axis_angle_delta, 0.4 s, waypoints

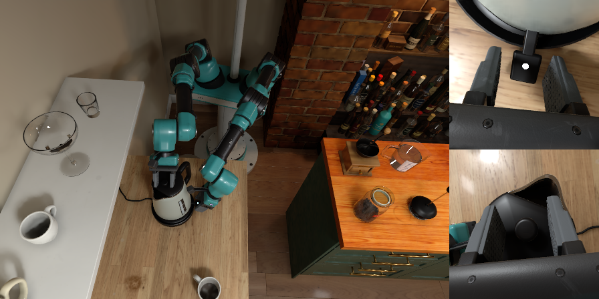R 926 -55 247, 69 17 -71, 24 -97 0, 46. L 880 60 30, 25 -48 -84, -96 -26 -14, 46. Camera 1350 230 1193, -55 -10 -83, -25 97 5

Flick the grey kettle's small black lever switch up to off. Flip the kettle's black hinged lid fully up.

right position: 0.0 0.0 0.0; rotation: 0.00 0.00 1.00 0.5; gripper: 0.3
left position: 0.0 0.0 0.0; rotation: -0.22 -0.66 0.72 0.1; gripper: 0.0
